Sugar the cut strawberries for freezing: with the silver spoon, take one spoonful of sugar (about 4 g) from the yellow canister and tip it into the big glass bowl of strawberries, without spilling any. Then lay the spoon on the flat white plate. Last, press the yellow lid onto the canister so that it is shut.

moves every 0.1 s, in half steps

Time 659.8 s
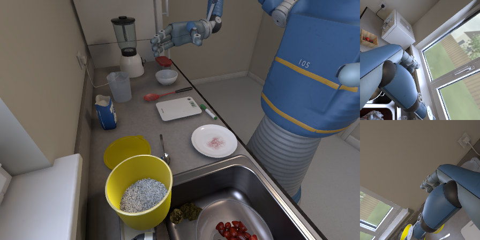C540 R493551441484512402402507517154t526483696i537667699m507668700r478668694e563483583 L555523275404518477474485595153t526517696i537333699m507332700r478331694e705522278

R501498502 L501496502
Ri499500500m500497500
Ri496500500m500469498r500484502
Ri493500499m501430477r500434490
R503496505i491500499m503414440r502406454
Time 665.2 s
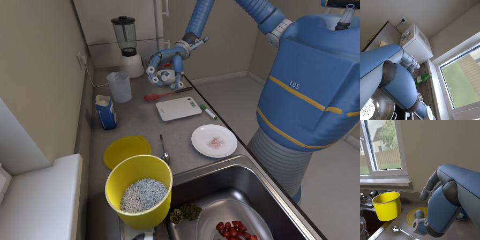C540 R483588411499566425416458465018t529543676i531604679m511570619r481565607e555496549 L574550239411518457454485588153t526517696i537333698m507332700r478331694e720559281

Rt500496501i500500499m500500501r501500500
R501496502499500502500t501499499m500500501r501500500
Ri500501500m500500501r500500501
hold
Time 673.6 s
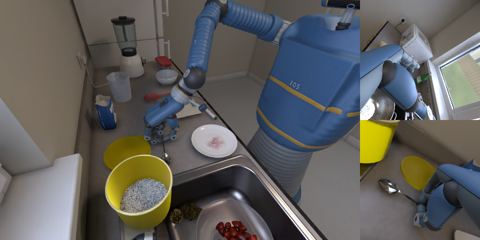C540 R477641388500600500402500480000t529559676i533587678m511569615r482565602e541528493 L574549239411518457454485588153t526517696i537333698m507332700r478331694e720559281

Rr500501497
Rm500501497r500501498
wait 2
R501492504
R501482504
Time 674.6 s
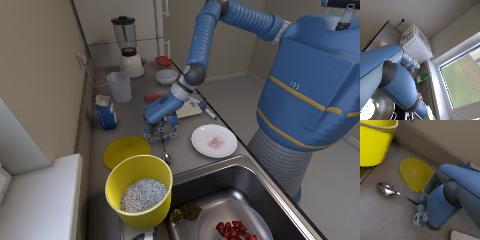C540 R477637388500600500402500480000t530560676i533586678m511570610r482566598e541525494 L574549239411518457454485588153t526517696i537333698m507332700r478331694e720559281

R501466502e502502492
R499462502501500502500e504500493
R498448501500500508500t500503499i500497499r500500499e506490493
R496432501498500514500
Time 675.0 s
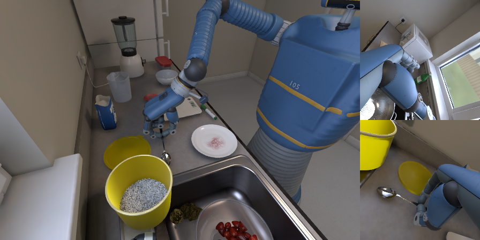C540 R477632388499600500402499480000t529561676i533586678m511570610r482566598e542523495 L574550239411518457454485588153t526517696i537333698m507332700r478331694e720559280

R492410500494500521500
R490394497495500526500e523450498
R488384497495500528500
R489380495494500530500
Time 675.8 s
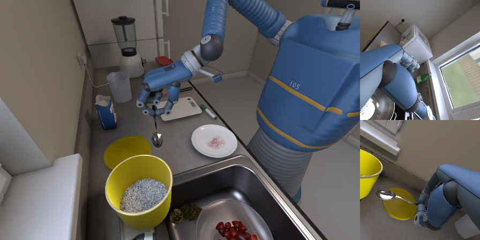C540 R472600386471596495406471481000t529561676i533586679m511570610r482566598e550505498 L574549239411518457454485588153t526517696i537333698m507332700r478331694e720559280

R494442500496500514500
R498468501
hold
hold
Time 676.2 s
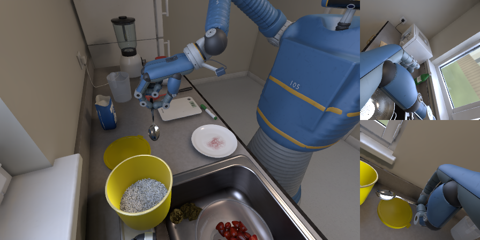C540 R471593386466594493408465482000t529561676i533586679m511570610r482566598e552501498 L574549239411518457454485588153t526517696i537333698m507332700r478331694e720559280

hold
hold
R492490483504494501500
R480484460506486502500
R465478429512476501500
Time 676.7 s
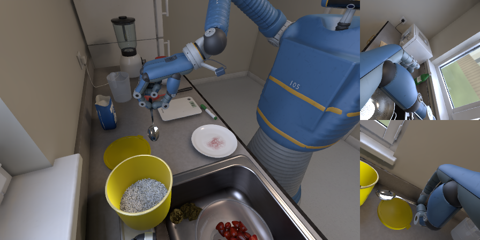C540 R470593384465594494409465479000t529561676i533586679m511570610r482566598e552502497 L575549240411518457454485588153t526517696i537333698m507332700r478331694e720559280

R454472405514468502500e491554432
R449466394515462504500e489566423
R446464389515460504500
R446462391515460506500
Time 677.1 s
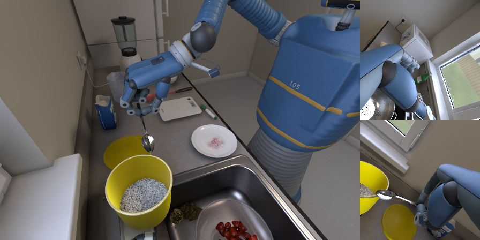C540 R462589369468595498414469460000t529561676i533586679m511570610r482566598e551509487 L574550239412518457454485588153t526517696i537333698m507332700r478331694e720559280

R448464391513460507500
R454466399512464509500
R462472407510466511500
R474478419511470513500
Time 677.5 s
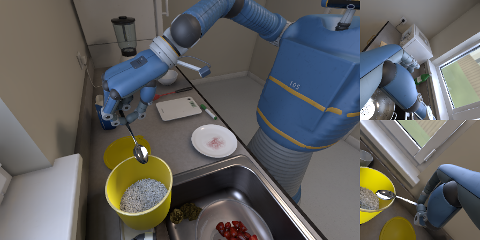C540 R455585353468595501424475441000t529561676i533586679m511570610r482566598e553522471 L574549239412518457454485588153t526517696i537333698m507332700r478331694e720559280

R488490427514472518500
R505500433516474525500
R521512437521476530500
R532520442522478533500
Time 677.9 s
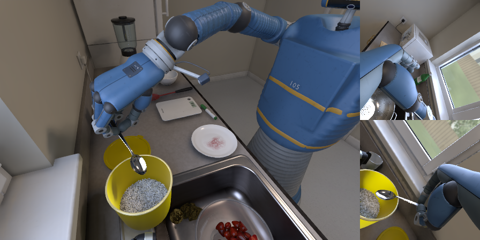C540 R453584342460592505435475428000t529561676i533586679m511570610r482566598e558532457 L574549239412518457454485588153t526517696i537333698m507332700r478331694e720559280

R536528447524480533500
R540536450524478533500
R537550452522476533500
R537562454521474530500e523558460
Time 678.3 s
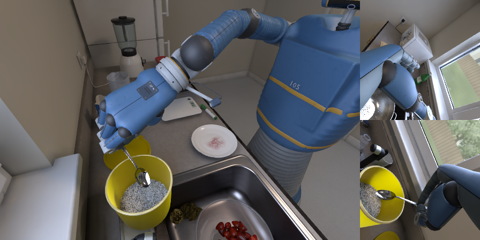C540 R456589333445582511448476418000t529561676i533586679m511570610r482566597e564535450 L575549239411518457454485588153t526517696i537333698m507332700r478331694e720559280

R532570457518472527500
R527574460514472524500
R517566467510472519500
R507554473503472511500
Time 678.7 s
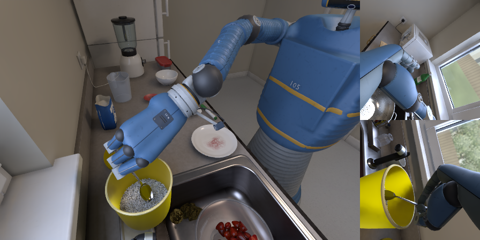C540 R459600326432573510463478410000t529561676i533586679m511570610r482566598e565541447 L574549239411518457454485588153t526517696i537333698m507332700r478331694e720559280

R499542479498472506500
R494536482494474500500
R491532485490476497500t502502499i501496498
R495530486489480495500
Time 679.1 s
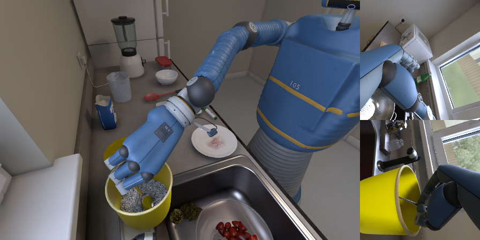C540 R458606320430572501476478406000t529561676i533586679m511570610r482566598e563547448 L574549240411518457455485588153t526517696i537333698m507332700r478331694e720559280

R502526492485488488500
R511522499482496483500
R514516504481504478500
R516510508481508478500
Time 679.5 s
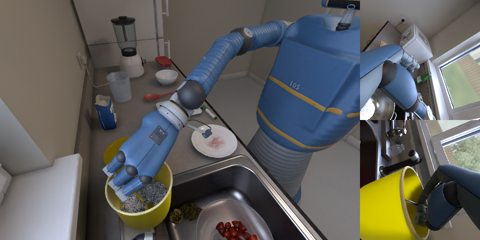C540 R458611318436576492478472406000t530561676i534586678m511570610r482566598e561552449 L574549239411518457455485588153t526517696i537333698m507332700r478331694e720559280

R511498513483512479500
R505486520486514484500
R502476523488514484500
R501472527489516485500
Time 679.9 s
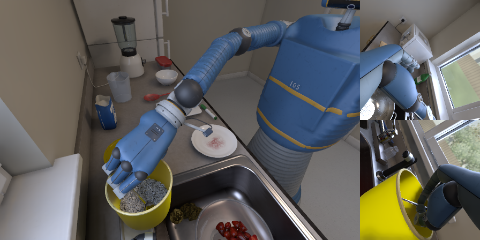C540 R458611318443582490469467411000t530560676i534586678m511570610r482566598e560552450 L574549239411518457455485588153t526517696i537333698m507332700r478331694e720559280

R503468530490516483500
R504464534489516479500
R502460540488518476500
R503458544489520472500
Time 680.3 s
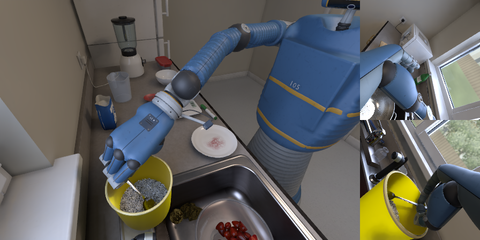C540 R458607321451586489458466416000t530560676i534586678m511570610r482566598e558548452 L574549239411518457455485588153t526517696i537333698m507332700r478331694e720559280

R501462550487522470500
R504468549488524468500
R503472550488526468500
R501472550488526466500
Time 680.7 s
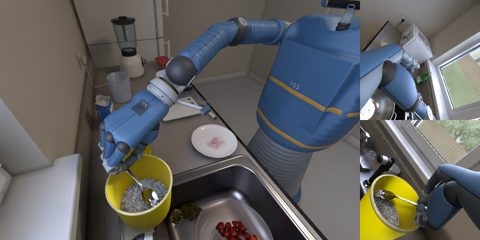C540 R457603327464593488443468424000t530560676i534586678m511570610r482566597e556543456 L574549240411518457455485588153t526517696i537333698m507332700r478331694e720559280

R497474551484524465500e495518505
R490474553480518466500
R481476557476514467500
R473476557474508466500
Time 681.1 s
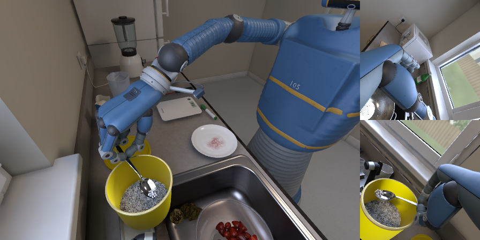C540 R456600334479596482430473434000t530560676i534586678m511570610r482566597e552542462 L574549239411518457455485588153t526517696i537333698m507332700r478331694e720559280

R472476551475504471500
R479480542477502476500
R488486530
hold
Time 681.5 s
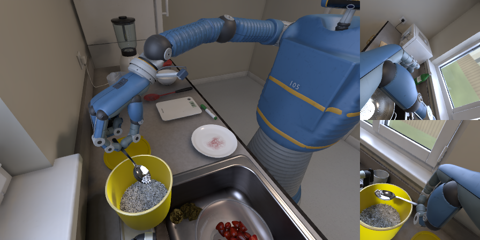C540 R453597339492595471425475439000t530560676i534586678m511570610r482566598e547544468 L574549240411518457455485588153t526517696i537333698m507332700r478331694e720559281

R503494511497500497500
hold
hold
hold
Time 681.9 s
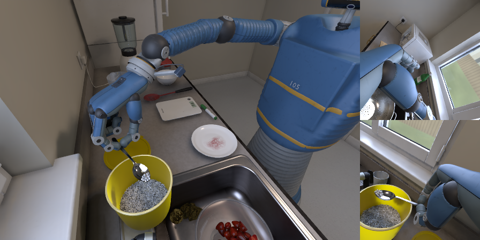C540 R452597339494595470425476439000t530560676i534586678m511570610r482566598e547545469 L575549239411518457454485588153t526517696i537333698m507332700r478331694e720559281

hold
hold
R529494501
R553494495498498499500
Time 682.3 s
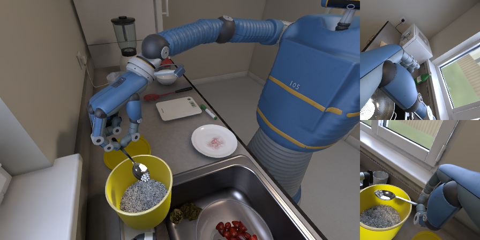C540 R452597339494595470425476439000t530560676i534586678m511570610r482566598e547545469 L574549239411518457454485588153t526517696i537333698m507332700r478331694e720559280

R582496486499494498500
R602496481499492498500
R613496480501490496500e498476514
R620498477502490494500e502478507
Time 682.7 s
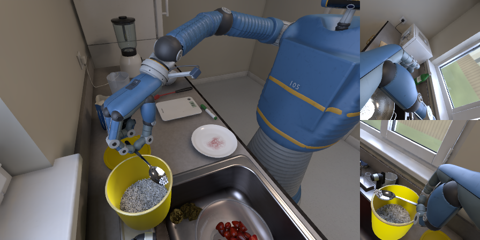C540 R465597336495595469426475437000t530560676i534586678m511570610r482566598e545537476 L574549240411518457455485588153t526517696i537333698m507332700r478331694e721559281

R621498478502490494500e504482501
R622498476502490494500
R620498476502488494500
R619498473503488497500
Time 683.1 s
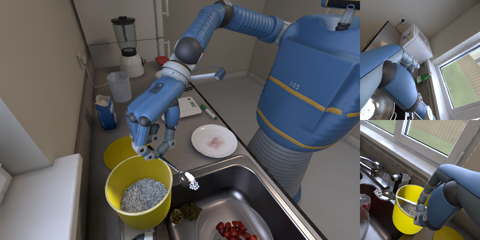C540 R483597332498595469429477434000t530560676i534586678m511570610r482566597e545530480 L574550239411518457455485588153t526517696i537333698m507332700r478331694e720559280

R615506470508484502500e519492468
R610516465514482510500e525500453
R590526464520478520500e531508438
R567534464524476527500
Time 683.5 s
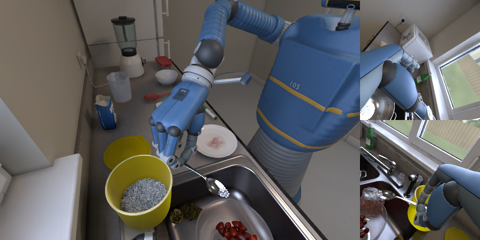C540 R500600326497596474436478427000t530560676i534586678m511570610r482566597e548526476 L575549239411518457454485588153t526517696i537333698m507332700r478331694e720559280

R546540465524476533500
R534542465522474535500
R528544464520472536500
R525544461517470538500
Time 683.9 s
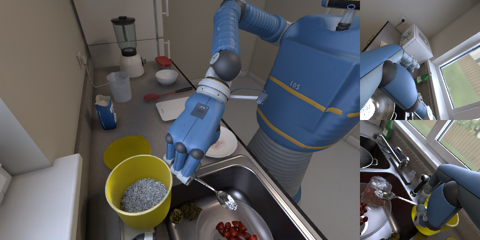C540 R504606322484597484448478417000t530560676i534586678m511570610r482566598e554527466 L574550239411518457454485588153t526517696i537333698m507332700r478331694e720559280

R523544459517468539500
R522544456515468539500e534546434
R524544455515468539500e536548435
R524542457512468540500e534546441
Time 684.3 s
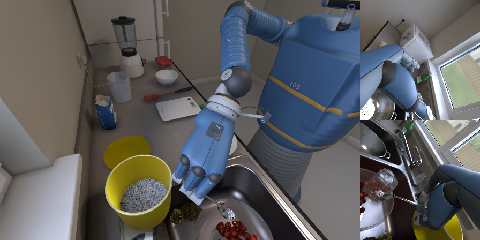C540 R507614314465593490470479407000t530560676i534586678m511570610r482566597e559530457 L575549239412518457454485588153t526517696i537333698m507332700r478331694e720559280

R532532463512470542500e537530444
R541520469511474546500e542512449
R550506476508480548500e538508456
R558496482508484550500e528516464
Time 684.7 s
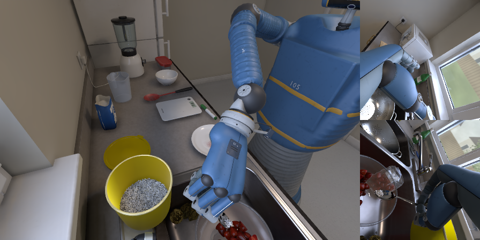C540 R510618308446584490488481403000t530560676i534586678m511570610r482566598e564531451 L574549239411518457454485588153t526517696i537333698m507332700r478331694e720559280

R562494485508486550500e521528468
R562490485510486550500e516538469
R559490487510486550500e519538466
R559492487510486548500e527534461
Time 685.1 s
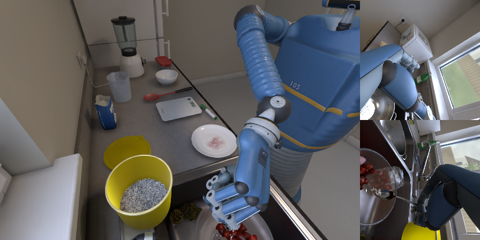C540 R518616305427567489500484401000t530560676i534586678m511570610r482566597e566533448 L574549239411518457455485588153t526517696i537333698m507332700r478331694e720559280

R553492489508488541500e526530463
R541492492506492533500e520534470
R526494496505494522500e512532478
hold
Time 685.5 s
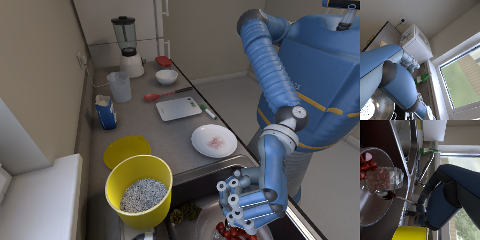C540 R525614303416552487508488401000t530560676i534586678m511570610r482566597e568536445 L575549239411518457455485588153t526517696i537333698m507332700r478331694e720559280

hold
hold
hold
hold
